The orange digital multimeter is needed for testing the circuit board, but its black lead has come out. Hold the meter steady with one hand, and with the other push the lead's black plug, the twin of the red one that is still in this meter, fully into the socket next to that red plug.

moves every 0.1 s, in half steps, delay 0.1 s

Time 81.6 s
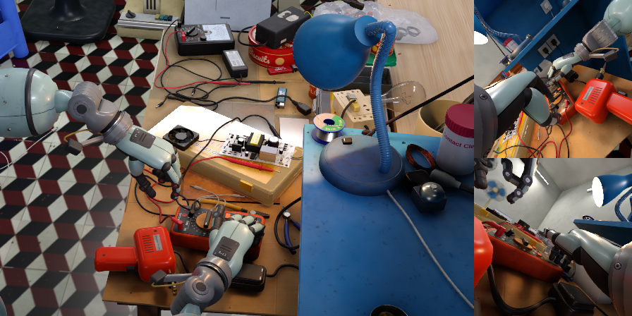C539 R512748499532569565535428560000t565590586i523560617m505563623r487558617e481731369 L476733509522597503407520531017t515475624i515431625m507456575r490459566e360692510

Lt500520502i501478502m498492529
Lt500531500i504470500m497466546
Lt501529497i507475497m500446539
Lt501519497i507484497m501448522
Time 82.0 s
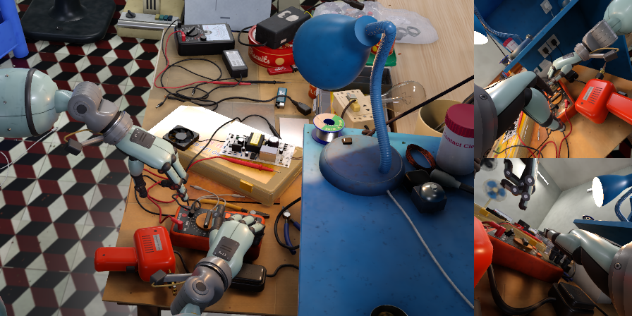C539 R512748499532569565535428560000t565590586i523560617m505563623r487558617e481731369 L476733509522597503407520531074t515504625i519401626m504428621r490459566e360692510

Li505493498m503466505
Lm501485500
Lm501494499
hold
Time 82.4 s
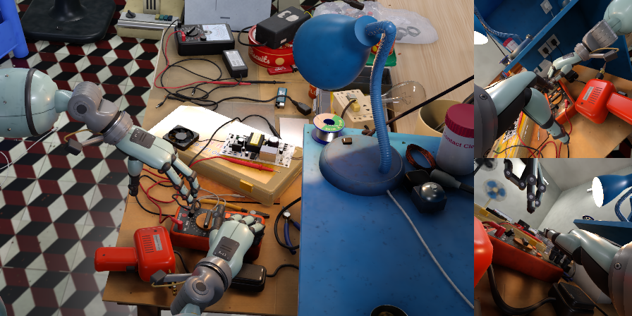C539 R512748499532569565535428560000t565590586i523560617m505563623r487558617e481731369 L476733509522597503407520531096t515512623i524395625m506394626r490459566e360692510

hold
hold
hold
hold
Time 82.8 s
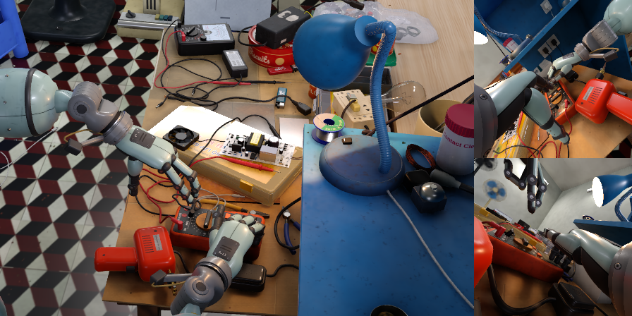C539 R512748499532569565535428560000t565590586i523560617m505563623r487558617e481731369 L476733509522597503407520531096t515512623i524395625m507393625r490459566e360692510

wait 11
Rr501499500
hold
hold
hold
hold
Lt500492501i500504501m500504500
Lt500489501i500507501m500507500
Lt499487501i500510500m500510500
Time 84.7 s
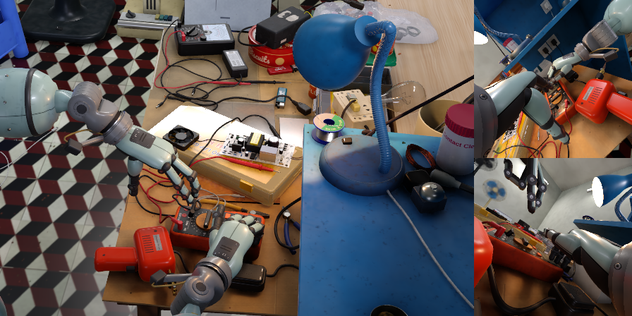C539 R512748498532569565535428560000t565590586i523560617m505563624r488558617e481731369 L476733509522597503407520531096t516508624i524398626m507395625r490459566e360692510

Lt499488500i500507499m500511500
Lt500489500m500511500
Lt500488500i500504499m500511500
Lt500489500i500507500m500511500
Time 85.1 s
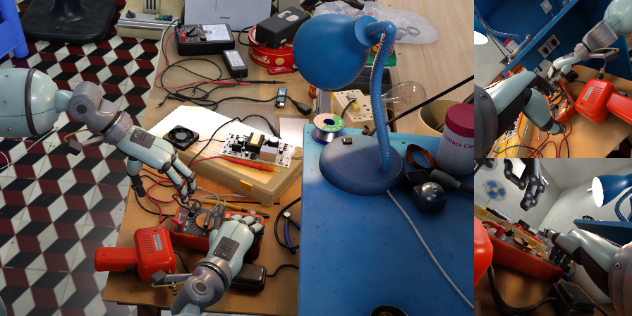C539 R512748498532569565535428560000t565590586i523560617m505563624r488558617e481731369 L476733509522597503407520531070t515493624i523408626m506409625r490459566e360692510

Lt500488500i500510500m500511500
Lt500490500i500511500m500511500
Lt500491500i500511500m500511500
Lt500492500i500511500m500511500
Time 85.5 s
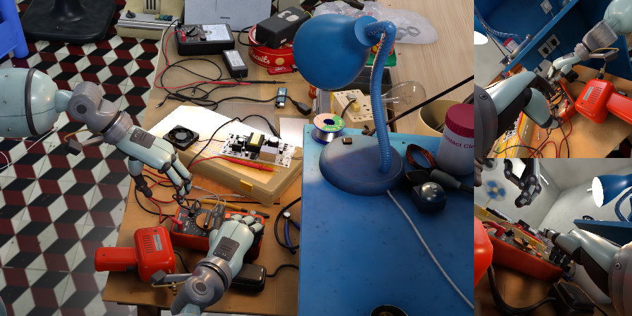C539 R512748498532569565535428560000t565590586i523560617m505563624r488558617e481731369 L476733509522597503407520531044t515480624i523420625m506422625r490459566e360692510

Lt500498500i500511500m500507500
Lt500498500i500505500m500505500
Lt500497500i500505500m500504500
Lt500495499i500502499m500503499r500500499
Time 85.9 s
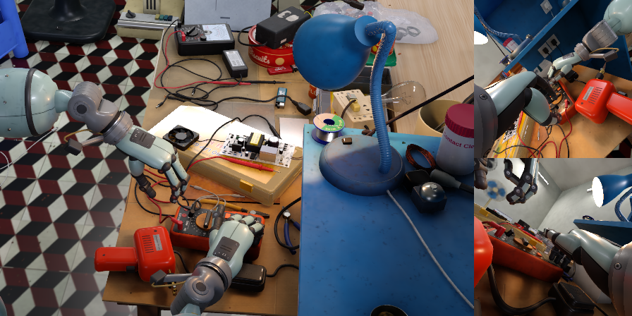C539 R512748499532569565535428560000t565590586i523560617m505564624r488558617e481731369 L476733509522597503407520531029t515475624i523431626m506432625r490459566e360692510

Lt502483495i499509498m500508497r500500497
Lt500500499i500501500m500501500r500501500
Lt501492498i500504499m500504499r500500499
Lt499508503i501498501m500496502r500500502
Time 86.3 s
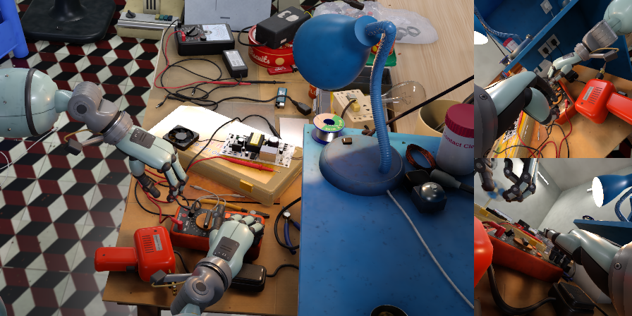C539 R512748499532569565535428560000t565590586i523560617m505564624r488558617e481731369 L476733509522597503407520531015t516466622i523436625m506437624r490460565e360692510

hold
Lm500497501
Li500499500
Rt499500500 Lt500501500
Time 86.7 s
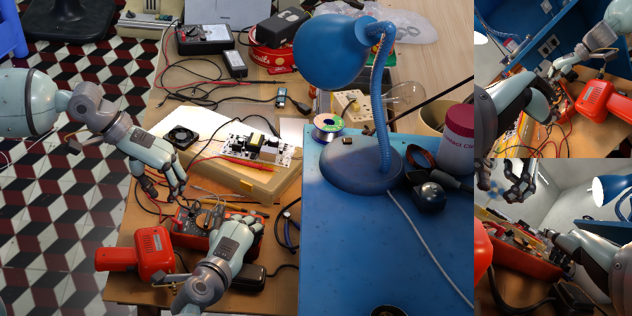C539 R512748499532569565535428560000t565590586i523560617m505564624r488558617e481731369 L476733509522597503407520531023t515472625i524435625m506434625r490460566e360692510

L502500500500498502500
L504500499501498504500
L508498498501498506500
L508500500501498506500
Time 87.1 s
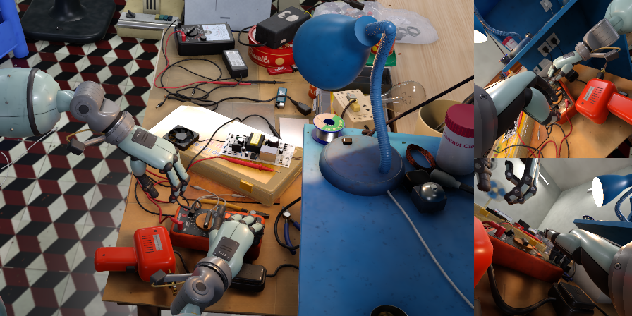C539 R512748499532569565535428560000t564591586i523560617m505564624r488558617e481731369 L477733509520598504406518531023t515472625i524434625m506434625r490460566e362692510

L510500500502496508500
L510500500502496508500
L512498499502496510500
L511500502502496510500
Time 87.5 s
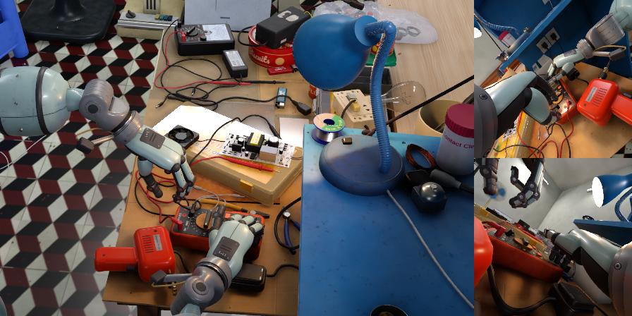C539 R512748498532569565535428560000t564591586i523560617m505564624r488558617e481731369 L480733509514599506405512528023t515472625i524434625m506434625r490460566e367691511

L511500502502496510500
L510502500504496507500
L510500500504496507500
L510500500502498510500
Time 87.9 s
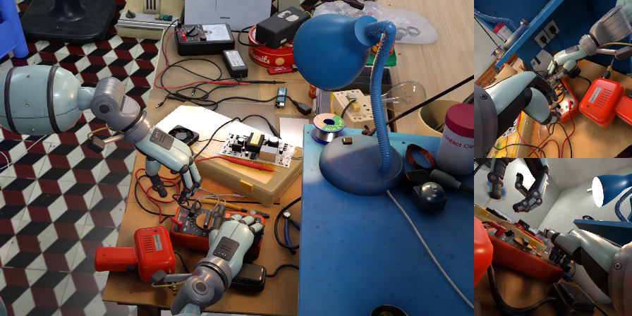C539 R512748499532569565535428560000t564591586i523560617m505564624r488558617e481731369 L482733510507599509403505526023t515472625i524434625m506434625r490460566e371690511

L512502499502498510500
L513504501502496510500
L515508501502496508500
L515510501502496508500
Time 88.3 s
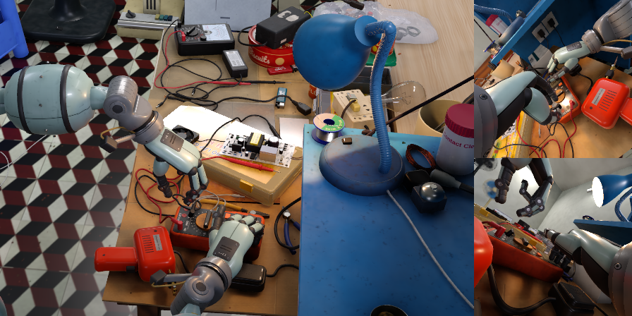C539 R512748498532569565535428560000t564591586i523560617m505564624r488558617e481731369 L484734510500599510403498523023t515472625i524434625m506434625r490460566e377690510

L516512500502496508500
L517510502502496510500
L516512500502496510500
L515510501502496508500
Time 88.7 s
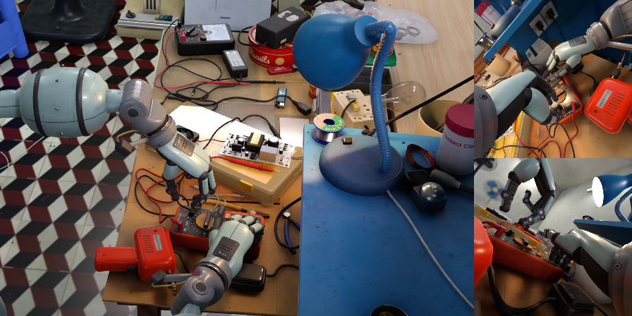C539 R512748499532569565535428560000t564591586i523560617m505564624r488558617e481731369 L488737511493599511403491521023t515472625i524434625m506434625r490460566e384689509

L511510502503498505500
L508506500503498505500
L506504499
L504502499
